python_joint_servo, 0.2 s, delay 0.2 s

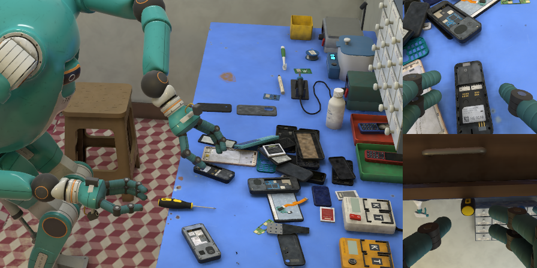R joints -12 30 22 128 -156 4 104, 424 -435 771, 100 -2 -6, 1 100 -2, 40, tips 0 -29 145, 12 28 146, -12 28 146. L joints 134 3 -101 63 -120 53 -16, 587 -284 817, 66 -31 -68, -54 -83 -14, 62, tips 0 40 145, 12 -39 146, -12 -39 146. Torso joints 335. Camera 684 -1731 1784, -7 85 -53, 100 10 2
right.servo_j([-0.211, 0.525, 0.379, 2.226, -2.728, 0.066, 1.813])
right.gripper.move(0.040)
right.move_thumb(0.000, -0.029, 0.145)
right.move_index(0.012, 0.028, 0.146)
right.move_middle(-0.012, 0.028, 0.146)
left.servo_j([2.346, 0.045, -1.755, 1.102, -2.098, 0.928, -0.284])
left.gripper.move(0.062)
left.move_thumb(0.000, 0.040, 0.145)
left.move_index(0.012, -0.039, 0.146)
left.move_middle(-0.012, -0.039, 0.146)
torso.move(0.335)

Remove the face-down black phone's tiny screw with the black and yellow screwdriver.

right.servo_j([-0.203, 0.532, 0.381, 2.222, -2.722, 0.076, 1.815])
right.gripper.move(0.036)
right.move_thumb(0.000, -0.026, 0.145)
right.move_index(0.012, 0.026, 0.146)
right.move_middle(-0.012, 0.026, 0.146)
left.servo_j([2.341, 0.042, -1.757, 1.097, -2.106, 0.925, -0.275])
left.gripper.move(0.058)
left.move_thumb(0.000, 0.037, 0.145)
left.move_index(0.012, -0.037, 0.146)
left.move_middle(-0.012, -0.037, 0.146)
